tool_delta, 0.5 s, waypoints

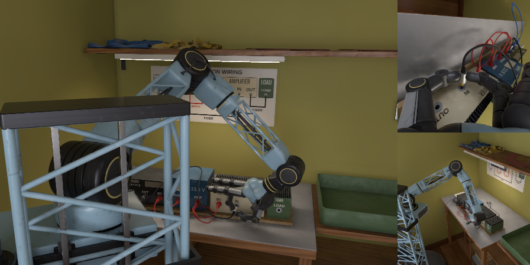R 133 585 1202, -61 70 37, -70 -70 17, 9, tips 0 -19 157, 30 126 155, 0 13 159, -30 126 155. Base. Camera 636, 0 24 97, 100 -1 0

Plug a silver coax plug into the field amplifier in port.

R489500502500508500491t500520486i500500500m500466474r500499501 B500500500
